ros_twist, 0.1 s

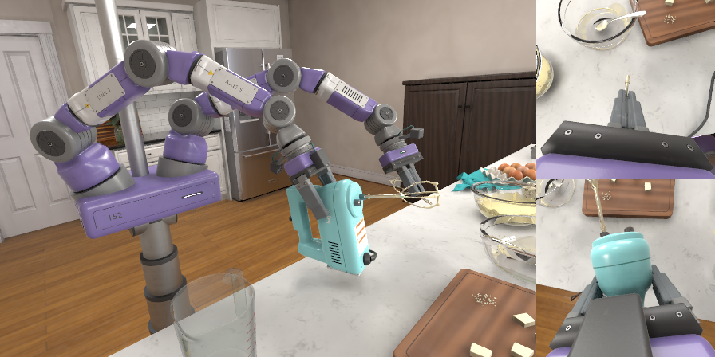R 550 244 176, 48 17 -86, 34 -94 0, 80. L 574 554 131, 57 -6 -82, -32 -93 -15, 4. Camera 979 -208 427, -79 55 -28, 59 81 -8

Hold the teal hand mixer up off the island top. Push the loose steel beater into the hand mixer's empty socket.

right_twist: {linear: {x: -0.027, y: -0.059, z: 0.000}, angular: {x: -0.02, y: 0.00, z: 1.12}}
right_gripper: {position: 0.070}
left_twist: {linear: {x: -0.068, y: -0.136, z: 0.113}, angular: {x: -0.34, y: 0.19, z: -0.89}}
left_gripper: {position: 0.000}
